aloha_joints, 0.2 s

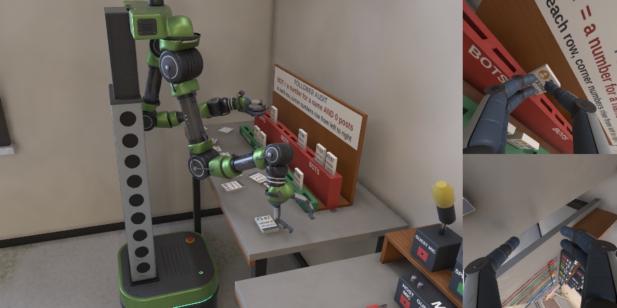R joints 55 11 109 -17 -110 -43, 379 -655 70, 49 -42 -76, 82 -8 57, 65, tips 0 -42 146, 12 40 147, -12 41 146. L joints -14 -22 128 86 -14 59, 535 104 193, 96 -6 -29, 19 -65 74, 13, tips 0 16 146, 12 -15 147, -12 -14 147. Torso joints 566. Base. Camera -157 -1624 824, 26 86 -43, 96 -29 1
[-0.249, -0.383, 2.237, 1.508, -0.237, 1.022, 0.11, 0.000, 0.016, 0.146, 0.012, -0.015, 0.147, -0.012, -0.014, 0.147, 0.952, 0.186, 1.897, -0.301, -1.927, -0.749, 0.52, 0.000, -0.042, 0.146, 0.012, 0.040, 0.147, -0.012, 0.041, 0.146, 0.566, 0.000, 0.000, 0.000]

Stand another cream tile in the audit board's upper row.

[0.032, -0.342, 2.261, 1.434, -0.424, 1.308, 0.11, 0.000, 0.016, 0.146, 0.012, -0.015, 0.147, -0.012, -0.015, 0.147, 0.780, 0.029, 2.097, -0.179, -1.941, -0.292, 0.52, 0.000, -0.042, 0.146, 0.012, 0.041, 0.147, -0.012, 0.041, 0.146, 0.566, 0.000, 0.000, 0.000]
